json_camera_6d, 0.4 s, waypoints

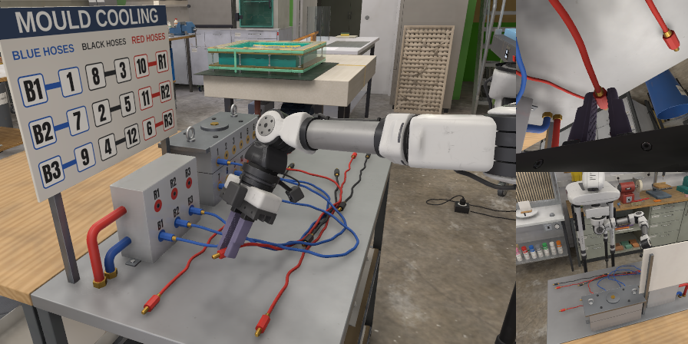R -53 134 718, -40 92 6, 58 30 -76, 15. Base. Camera 489, -2 -92 -38
{"arm": {"position": [-0.053, 0.134, 0.718], "rotation": [0.714, 0.271, 0.646, 0.576, 0.298, -0.761], "gripper": 0.015}, "base": [0.000, 0.000, 0.000]}

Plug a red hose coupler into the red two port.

{"arm": {"position": [-0.075, 0.040, 0.741], "rotation": [0.868, 0.414, 0.275, 0.115, 0.372, -0.921], "gripper": 0.000}, "base": [0.000, 0.000, 0.000]}
